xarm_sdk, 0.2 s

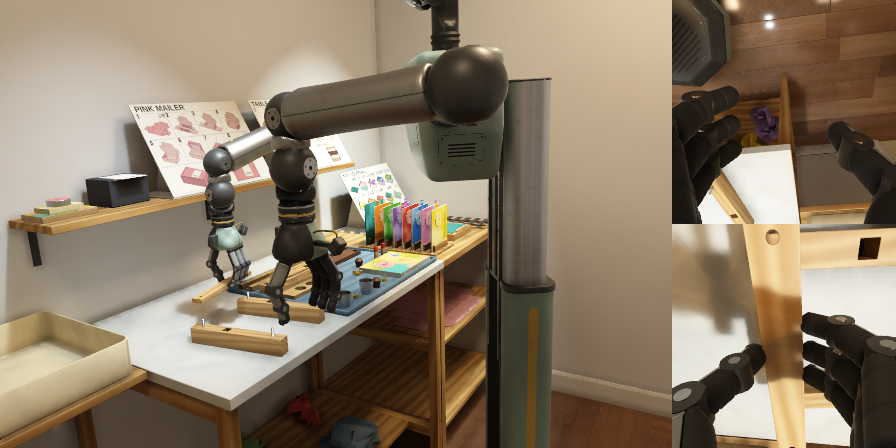R 626 -100 122, 1 0 -100, -93 37 -1, 25, tips 0 -22 144, 23 20 146, 0 20 147, -23 20 146. L 375 435 236, 0 0 -100, 70 71 0, 66, tips 0 43 145, 23 -41 147, 0 -41 147, -23 -41 147. Base. Camera 291 1284 560, 3 -98 -21, -100 -1 -6
right.set_servo_cartesian([625.8, -99.9, 121.9, -179.4, 0.0, -111.6])
right.set_gripper_position(166)
right.move_thumb(0.0, -22.2, 144.5)
right.move_index(23.0, 20.4, 146.3)
right.move_middle(0.0, 20.2, 146.5)
right.move_ring(-23.0, 20.2, 146.5)
left.set_servo_cartesian([375.3, 435.2, 235.9, -179.9, 0.1, 135.4])
left.set_gripper_position(443)
left.move_thumb(0.0, 42.6, 144.7)
left.move_index(23.0, -40.8, 146.6)
left.move_middle(0.0, -40.8, 146.6)
left.move_ring(-23.0, -40.7, 146.8)
base.move(0.0, 0.0, 0.0)

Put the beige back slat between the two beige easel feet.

right.set_servo_cartesian([618.5, -86.2, 102.1, -179.9, 0.2, -113.6])
right.set_gripper_position(67)
right.move_thumb(0.0, -5.8, 138.3)
right.move_index(23.0, 12.9, 144.0)
right.move_middle(0.0, 11.1, 143.8)
right.move_ring(-23.0, 11.4, 143.8)
left.set_servo_cartesian([375.3, 434.4, 236.2, -179.9, 0.1, 135.3])
left.set_gripper_position(444)
left.move_thumb(0.0, 43.0, 144.7)
left.move_index(23.0, -41.1, 146.6)
left.move_middle(0.0, -41.1, 146.7)
left.move_ring(-23.0, -41.0, 146.8)
